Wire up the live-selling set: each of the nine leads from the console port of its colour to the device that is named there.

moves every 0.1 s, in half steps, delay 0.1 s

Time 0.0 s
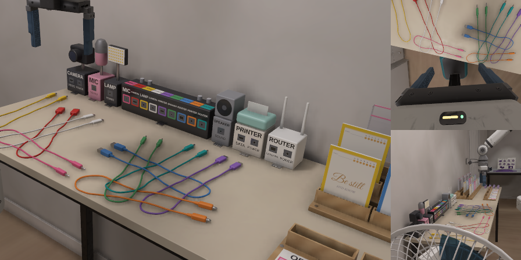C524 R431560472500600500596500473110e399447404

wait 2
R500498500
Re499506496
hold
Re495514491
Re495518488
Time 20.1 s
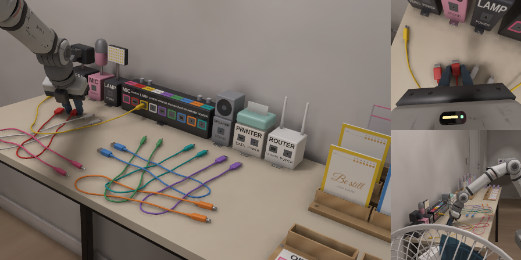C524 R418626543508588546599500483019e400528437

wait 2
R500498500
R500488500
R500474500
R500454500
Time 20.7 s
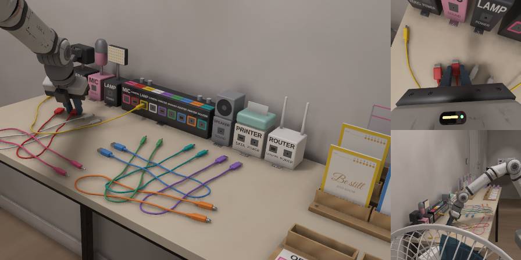C524 R418624543508588546599500483019e400527435

R500446500
R500460500
hold
hold
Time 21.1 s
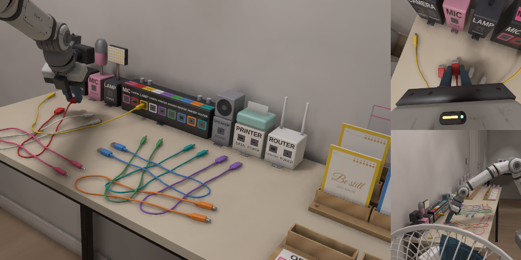C524 R418615543508588546599500483019e399526433

hold
R516462494500510500500
R535426488500520500500
R559410477500532500500
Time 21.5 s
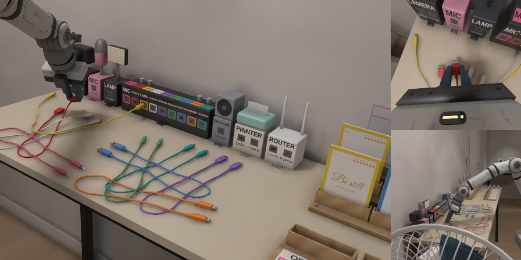C524 R420611543510588546598500479019e399524430

R584426471500540500500
R605460468500542500500
R611498468500540500500
R593542487499528499500
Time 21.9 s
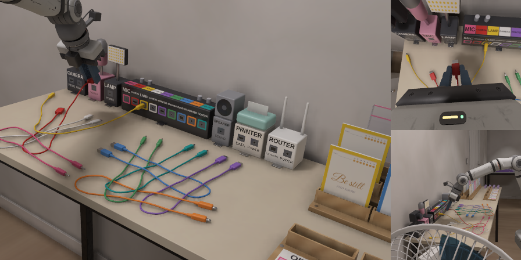C524 R438598537522588541588501453019e403523426

R568570507499514499500
R544578522
R530568527
R521544532
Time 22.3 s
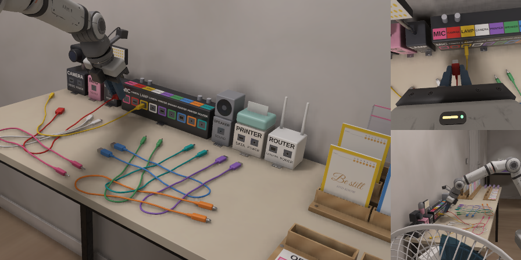C524 R451610538526589538583500444019e407527433

R518524529
R513508518
hold
R500498500
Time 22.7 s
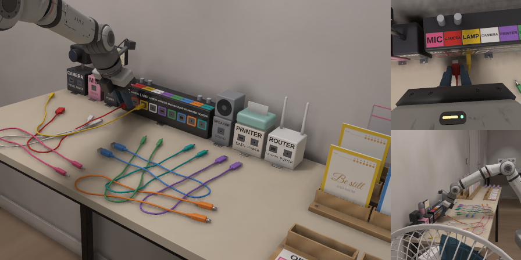C524 R455617543526589538583500444019e410531439

hold
hold
R501500504
R504498507
R506500510
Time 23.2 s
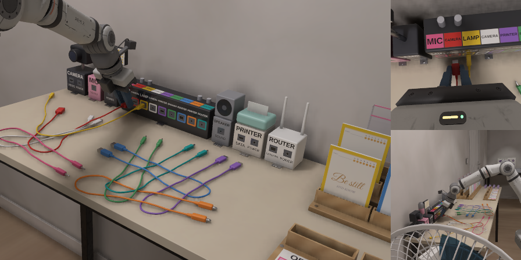C524 R455617544526589539583500444019e410531440

R506500510
R506500510
R506498510
R507498507
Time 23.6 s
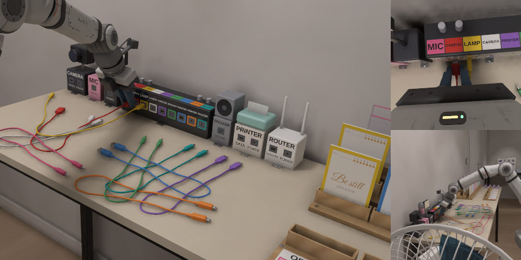C524 R457617546526589538583500444019e411533442

R508498509
R508498512
R509498513
R509498516
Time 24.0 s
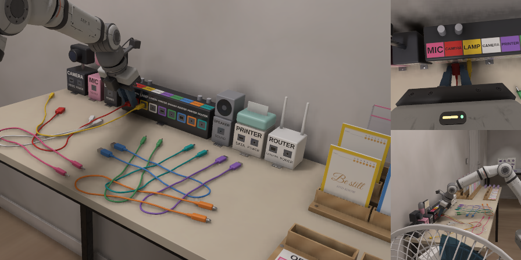C524 R457617547525589537583500444019e412534443

R512498519
R509498516
R510498515
R509498513506500498500
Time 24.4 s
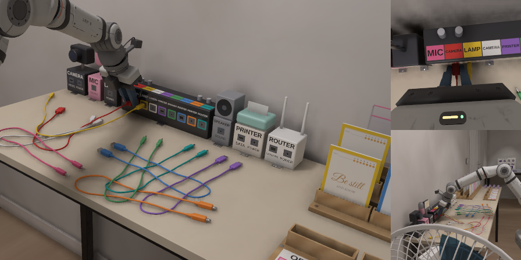C524 R458617548525590537583500444019e413535445

R506498510
R502498506
R501498501
R499498499
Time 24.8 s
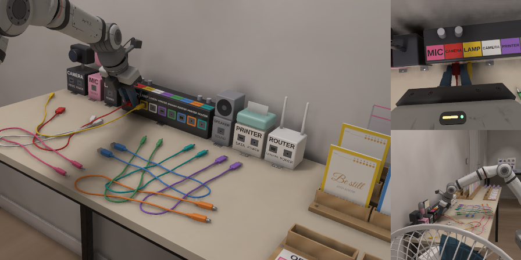C524 R458617548526589538583500444019e412534444

R496498496
hold
hold
hold
R501498504
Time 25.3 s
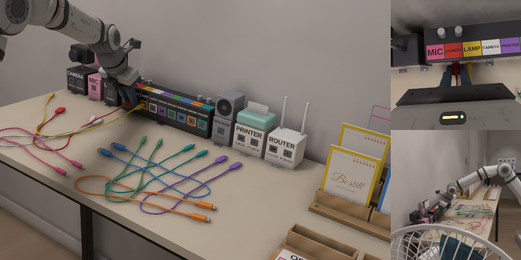C524 R458617548526588539583500444019e412534443

R506498510
R508498512
R506498510
R502498506
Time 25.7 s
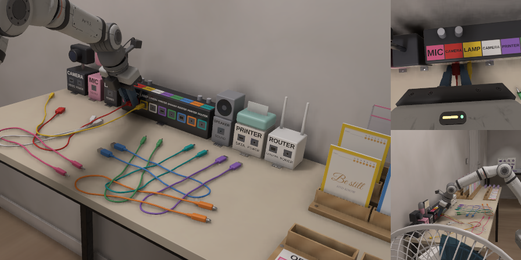C524 R458617548525589537583500444019e412534444

R500498500503500497510
R499498499503500497508
hold
hold
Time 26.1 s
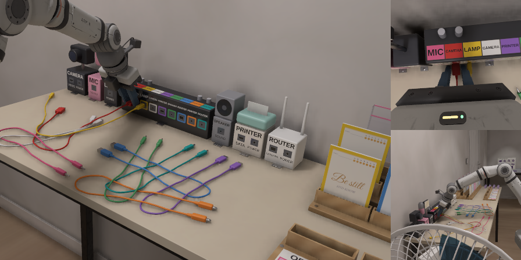C524 R458617548526588539583500444027e412534443

R497496497
R485472489
R467446484
R435440499500494500500
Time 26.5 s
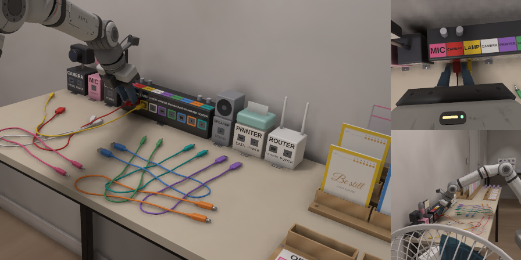C524 R455611546527588539583500444027e410531440

R405458523499488501497
R387484544499478501500
R382502554500468500500
R380510558500458500500
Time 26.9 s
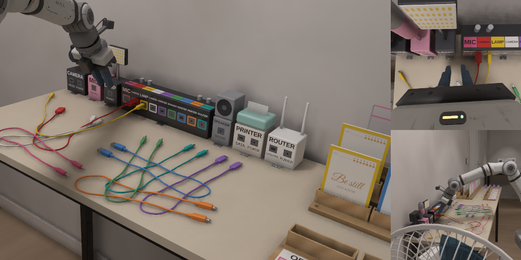C524 R433606554520588542590500457024e402531441

R380510558501454501500
R382510557501456501500
R385512557501458501500
R395518550500464500500
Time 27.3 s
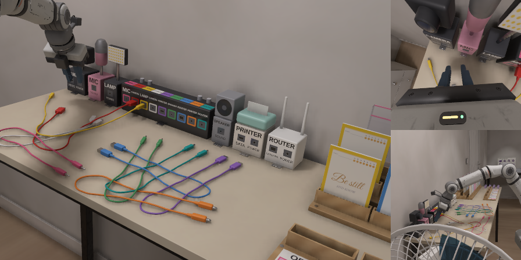C524 R407609566506588546599500488024e397535449

R412528543500472500500
R433536533501482501500
R455540524501490501500
R475526511
